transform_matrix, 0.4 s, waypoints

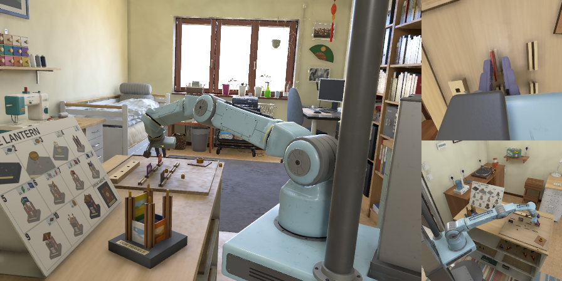R 806 -267 58, 25 -48 -84, -88 -47 0, 16. Base. Camera -179 821 413, 54 -82 -19, -83 -56 4
matrix: 0.394 -0.885 0.250 0.806 -0.743 -0.466 -0.481 -0.267 0.542 0.004 -0.840 0.058; gripper: 0.016
base: 0.000 0.000 0.000

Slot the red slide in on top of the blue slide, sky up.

matrix: 0.394 -0.884 0.250 0.805 -0.742 -0.467 -0.481 -0.268 0.542 0.004 -0.840 0.056; gripper: 0.000
